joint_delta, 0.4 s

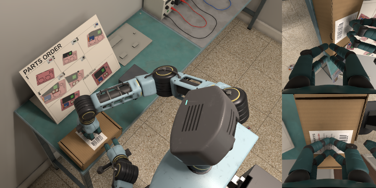R joints 61 10 -80 76 61 -87 -113, 469 8 85, 1 0 -100, -100 5 -1, 0, tips 19 -4 130, 19 7 130, -19 7 131, -19 -4 130. L joints -1 28 -58 126 -13 -62 -127, 356 -9 85, 62 -37 -69, 71 -11 70, 0, tips 19 7 131, 19 -9 131, -19 -10 131, -19 10 131. Torso joints 772. Base. Camera 43 306 1247, 28 -43 -86, -77 -64 6

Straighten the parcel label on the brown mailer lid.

R490500494500495507502500t500501499i500496498m500495498r500504498 L453454478448316475575500t500496500i500505500m500506500r500494500 B500500500
